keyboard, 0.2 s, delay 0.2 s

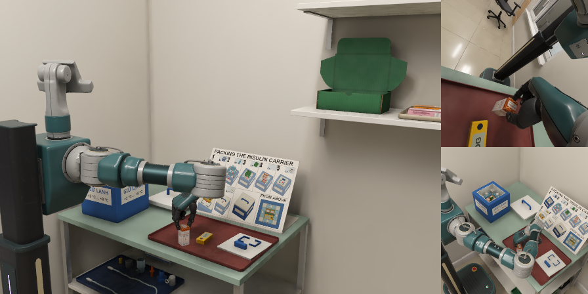R -124 599 1346, -6 99 10, -84 0 -55, 15, tips 15 25 125, 15 67 126, 6 43 74, -10 40 66, -21 39 59. Base. Camera 677, 0 22 98, 100 -2 0

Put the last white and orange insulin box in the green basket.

> a1 r7 w2 x15 ring 0 0 -1 little 1 0 -1
